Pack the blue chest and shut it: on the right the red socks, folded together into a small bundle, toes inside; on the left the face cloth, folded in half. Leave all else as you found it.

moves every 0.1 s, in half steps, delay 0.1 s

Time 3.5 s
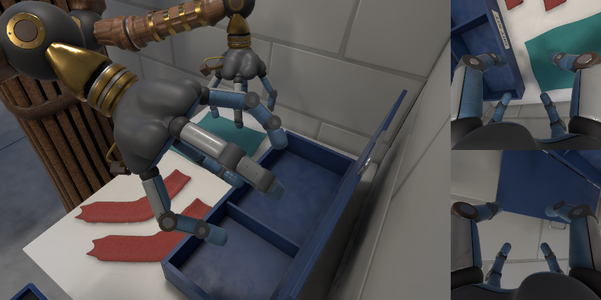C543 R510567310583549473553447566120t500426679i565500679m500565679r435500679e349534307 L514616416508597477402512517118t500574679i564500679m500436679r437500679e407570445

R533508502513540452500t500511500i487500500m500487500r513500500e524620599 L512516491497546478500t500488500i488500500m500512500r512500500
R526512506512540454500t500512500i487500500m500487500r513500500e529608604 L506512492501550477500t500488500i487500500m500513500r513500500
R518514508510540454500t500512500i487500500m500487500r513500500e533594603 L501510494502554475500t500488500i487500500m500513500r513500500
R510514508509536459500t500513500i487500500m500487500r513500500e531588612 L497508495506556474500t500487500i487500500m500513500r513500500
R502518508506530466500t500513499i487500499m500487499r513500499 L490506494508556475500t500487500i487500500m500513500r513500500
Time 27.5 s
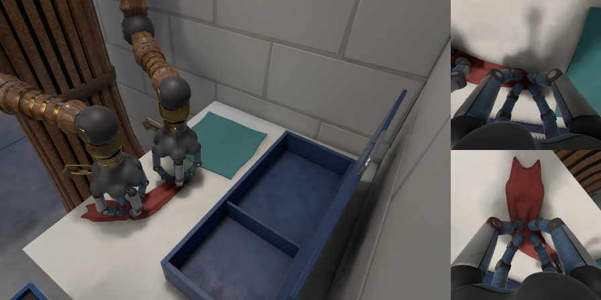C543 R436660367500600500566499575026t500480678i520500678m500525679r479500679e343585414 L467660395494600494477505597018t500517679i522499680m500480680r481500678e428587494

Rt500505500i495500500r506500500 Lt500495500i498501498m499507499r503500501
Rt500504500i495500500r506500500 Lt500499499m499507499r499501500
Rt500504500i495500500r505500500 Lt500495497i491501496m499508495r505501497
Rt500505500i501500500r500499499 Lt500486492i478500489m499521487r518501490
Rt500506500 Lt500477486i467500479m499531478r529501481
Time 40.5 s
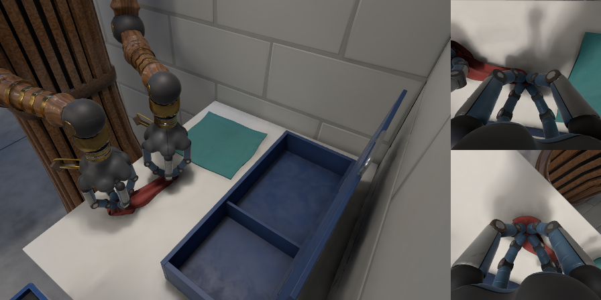C543 R428658369500600500566500575015t500484675i514501675m500519674r487501675e337583420 L459658397492599493478506597010t500516676i516501676m500486676r484499675e419587496

Rt500481503i524499504m500520505r475499504 Lt500517503i520499504m500479504r482501504
Rt500493501i510500502m500514503r490500502 L499500502t500507502i508500502m500491502r492501502
Ri502500500m500510502 Lt500501500i501500500m500499500r498500500
R499496502i498500500r501500500 L500496502t500498499r502500499
R499482502 L503484505497500503500t500495498i494500498m500506498r507500498
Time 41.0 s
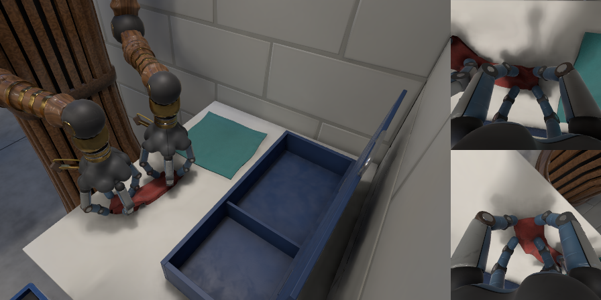C543 R428658369500600500566500575059t500463679i538500679m500541679r462500679e337583419 L459658397493599493478506597048t500534679i534500679m500466679r466500679e418587496

R500466502m500501501 L509468512495500505500t500494498i492500497m500508497r509500497
R503458503500508500500m500498501r501500500 L520452522495500505500t500494498i492500497m500509497r509500497
R503460503500516500500m500494500 L531442534497502503500t500503502i503500502m500497502r496500502
R503470503500524500500m500494499 L544444545499504496500t500505502
R503480503500530500500 L554452553502504491500
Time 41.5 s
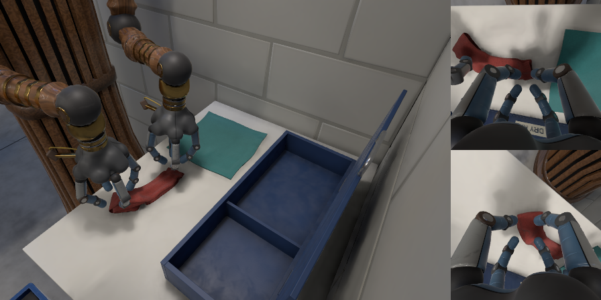C543 R429649369500600500572500569058t500463679i537500679m500540680r463500679e337583420 L465647402490599489478509597039t500530678i529500677m500472677r472500677e415587497

R500486502500534502500 L557458558504504489500
R500490502500534502500 L558460560505504488500i501500500m500499500
R502490501500532500500 L557460558505504488500r499500500
R502488501500532500500 L557460558505504488500
R503488503500532500500 L555462557505504488500
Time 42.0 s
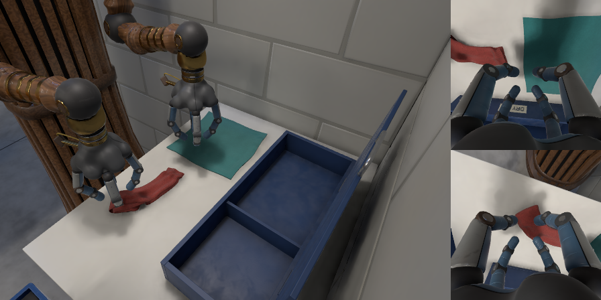C543 R429646369500600500590500543055t500463679i537500679m500538679r463500679e339584421 L481635418499600491483509598046t500533679i533500679m500468679r468500679e412586499

R503490503500530500500 L551464551505504488500e499500496
R500494502500522500500 L540472540504502491500
R500496500500516500500 L527480528502502493500
L512490516
L503496505
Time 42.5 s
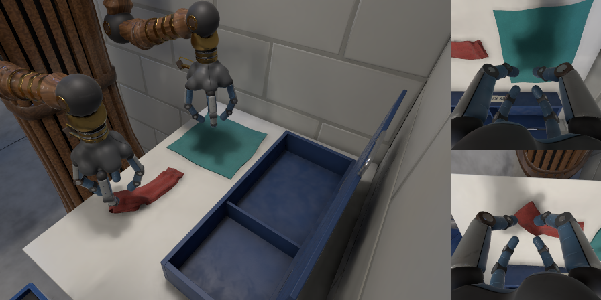C543 R430644370500600500597500522055t500463679i537500679m500538679r463500679e341584422 L492628429507600493487507599046t500533679i533500679m500467679r467500679e412586499

hold
hold
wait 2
R500500502 L500500500
hold
L500500502
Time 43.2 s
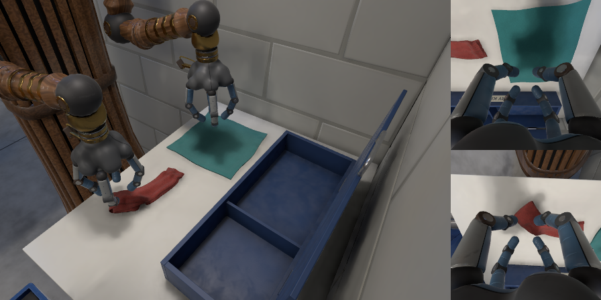C543 R430644370500600500597500523055t500463679i537500679m500538679r463500679e341584422 L493628429507600494487507599046t500533679i533500679m500467679r467500679e412586499

hold
hold
hold
R505514505
R511528510
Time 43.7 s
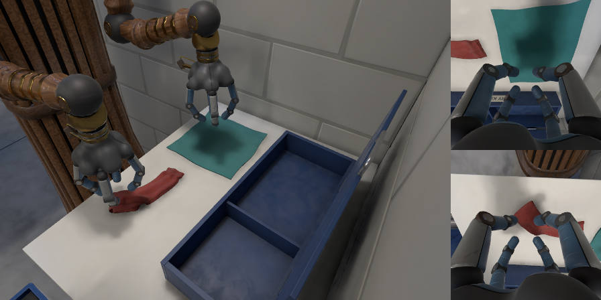C543 R430644370500600500597500523055t500463679i537500679m500538679r463500679e341584422 L493628429507600494487507599046t500533679i533500679m500467679r467500679e412586499

R513538511
R513542511
R508540508
R503534505
R501530504
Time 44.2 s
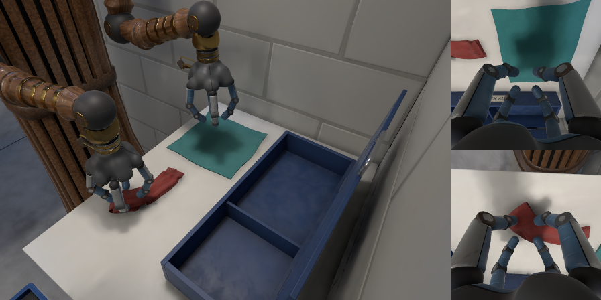C543 R434655372499600500597501523055t500463679i537500679m500538679r463500679e342584421 L493628429507600494487507599046t500533679i533500679m500467679r467500679e412586499

R500526502
R500516502
hold
Rt500503500i497500500m500498501r503500500
Rt500505500i495500500m500496501r505500500
Rt500505500i495500500r505500500
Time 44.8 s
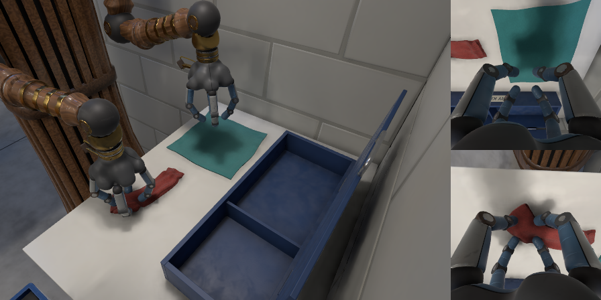C543 R434659372500600500597500523052t500464679i536500679m500535678r464500679e343584421 L493628429507600494487507599046t500533679i533500679m500467679r467500679e412586499

Rt500505500i495500500m500496500r506500500
Rt500505500i495500500m500495500r506500500
Rt500505500i494500500r506500500
Rt500505500i494500500m500496501r506500500
Rt500505500i494500499m500496500r507500499
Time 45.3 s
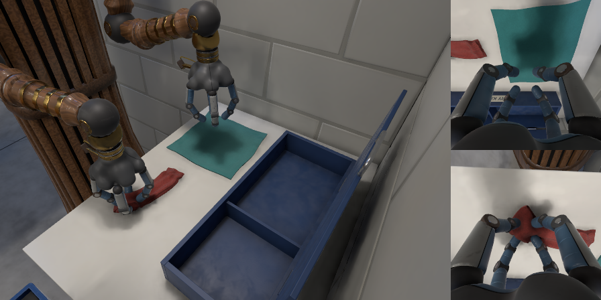C543 R434659372500600500597500523038t500472679i529500679m500529678r471500680e343584421 L493628429507600494487507599046t500533679i533500679m500467679r467500679e412586499

Rt500505500i494500499m500495500r507500499
Rt500505500i494500500m500495500r507500499
Rt500501500i494500500m499500500r507500499
R496506501i493500499m500501500r507500499
Ri492500499r508500499
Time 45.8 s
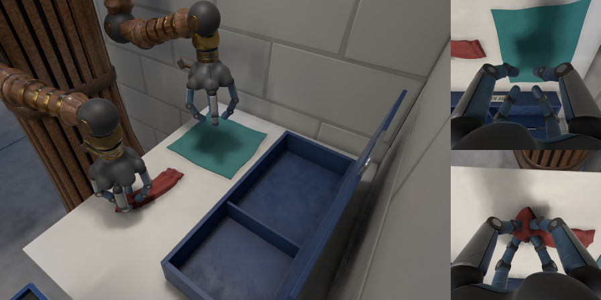C543 R434659372500600500597500523030t500477680i523500680m500526679r478500680e343584421 L493628429507600494487507599046t500533679i533500679m500467679r467500679e412586499

Ri492500499r508500499
Ri492499498r506500498
Rt500506497i490499494m500493497r510500494
Rt500515492i477499486m500480490r523500486
Rt500523487i467499477m500469482r533500477
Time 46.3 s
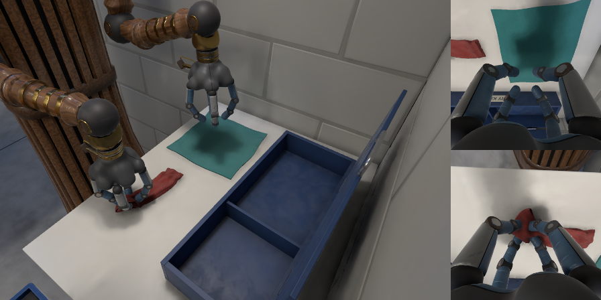C543 R434659372500600500597500523028t500478678i517501679m500525678r483500679e343584421 L493628429507600494487507599046t500533679i533500679m500467679r467500679e412586499

R497500503t500523487i467499476m500469481r534500476
R497482503500500498500
R498462500497500497500
R503434497494502493500e495496514
R511414495494502491500
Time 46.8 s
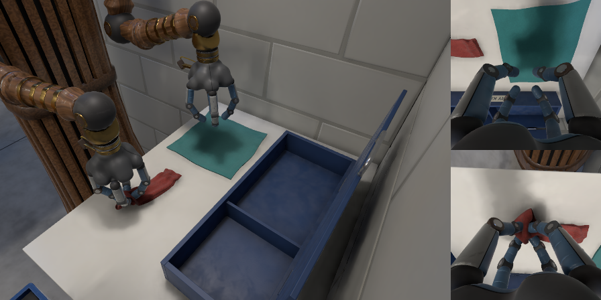C543 R434654372502600498597499522019t500482677i514501678m501520676r487501678e341584422 L493628429507600494487507599046t500533679i533500679m500467679r467500679e412586499

R524406488493504487500
R536408479489508482500
R543410473487510480500
R545412473488510482500
R545416473489510482500
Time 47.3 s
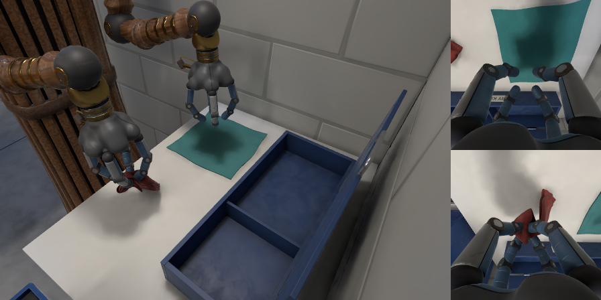C543 R444629367516598488598486517019t500482677i514501678m501520676r487501678e342584422 L493628429507600494487507599046t500533679i533500679m500467679r467500679e412586499

R543422475489510482500
R532436480492508485500
R523454486493506489500
R511478493
R502492500
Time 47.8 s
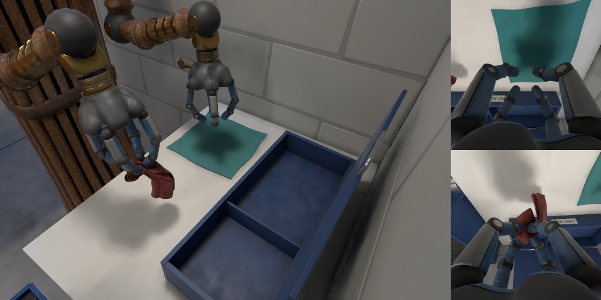C543 R453612361527594480596475511019t500482677i514501678m501520676r487501678e348586418 L493628429507600494487507599046t500533679i533500679m500467679r467500679e412586499

R498498500500500498500
hold
hold
hold
hold
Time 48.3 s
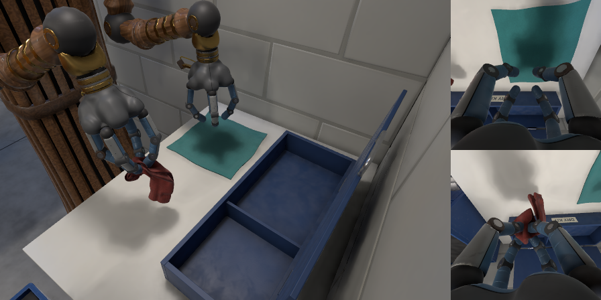C543 R453611360527594479596475511019t500482677i514501678m501520676r487501678e348586417 L493628429507600494487507599046t500533679i533500679m500467679r467500679e412586499

hold
hold
hold
hold
hold
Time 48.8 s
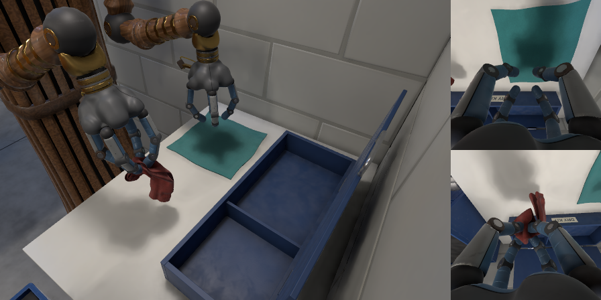C543 R453611360527594479596475511019t500482677i514501678m501520676r487501678e348586418 L493628429507600494487507599046t500533679i533500679m500467679r467500679e412586499

hold
hold
hold
hold
hold
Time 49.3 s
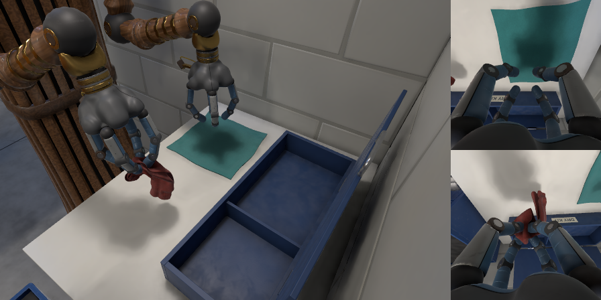C543 R453611360527594479596475511019t500482677i514501678m501520676r487501678e348586418 L493628429507600494487507599046t500533679i533500679m500467679r467500679e412586499

hold
hold
hold
hold
hold
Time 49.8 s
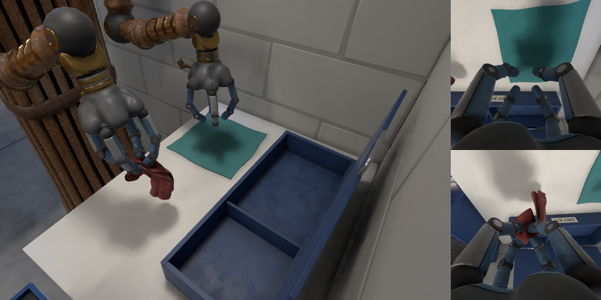C543 R453611360527594479596475511019t500482677i514501678m501520676r487501678e348586418 L493628429507600494487507599046t500533679i533500679m500467679r467500679e412586499

hold
hold
hold
hold
hold
